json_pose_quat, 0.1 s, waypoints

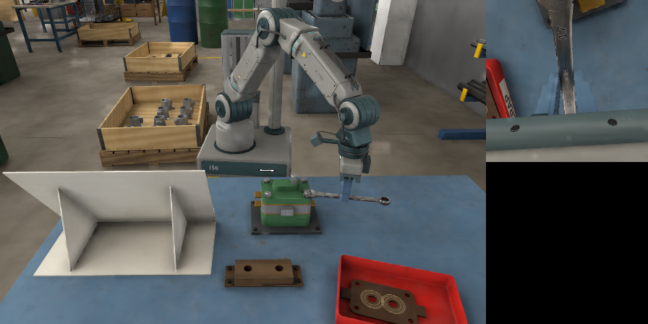R 503 344 120, 0 0 -100, -99 13 0, 16. Base. Camera 1233 167 635, -86 -10 -51, -11 99 -1
{"arm": {"position": [0.503, 0.344, 0.120], "rotation": [0.000, -0.658, 0.753, 0.001], "gripper": 0.016}, "base": [0.000, 0.000, 0.000]}

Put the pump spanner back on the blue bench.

{"arm": {"position": [0.498, 0.367, 0.120], "rotation": [0.000, -0.656, 0.755, -0.002], "gripper": 0.000}}
